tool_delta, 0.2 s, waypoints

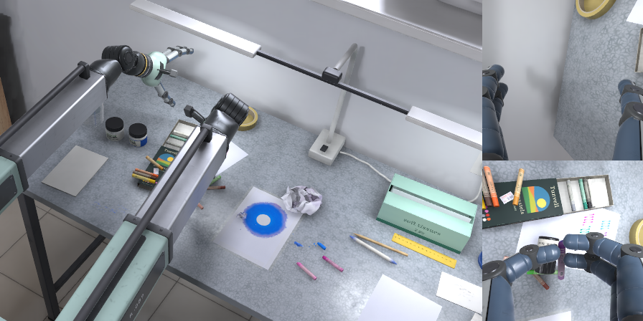R 1 1041 1057, -26 87 43, 46 -28 84, 3, tips 0 -11 129, 12 9 130, -12 8 130. L -68 1006 1280, 55 60 57, -21 77 -61, 126, tips 0 76 146, 12 -74 147, -12 -74 147. Camera 1893, 7 72 70, 99 -10 0

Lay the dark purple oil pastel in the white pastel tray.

R552515529496511487497t500502499i500499499m500499499 L500500500t500500500
